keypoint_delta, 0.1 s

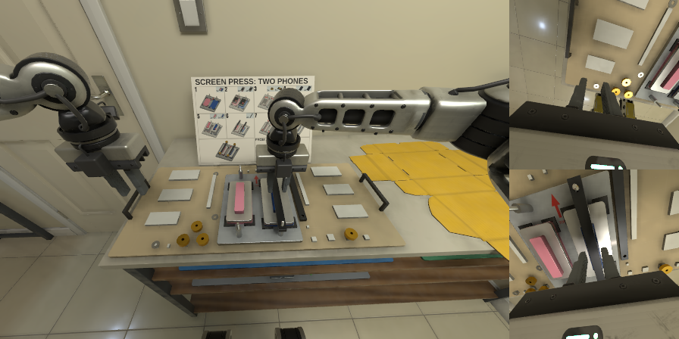R 60 331 304, 0 100 0, 100 0 3, 26. L -259 271 243, 0 100 0, 100 0 7, 28. Base. Camera 1230, 0 66 75, 100 0 0

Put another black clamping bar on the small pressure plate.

R509481507500500500500500500 L515524464500500504500500496 B500500500
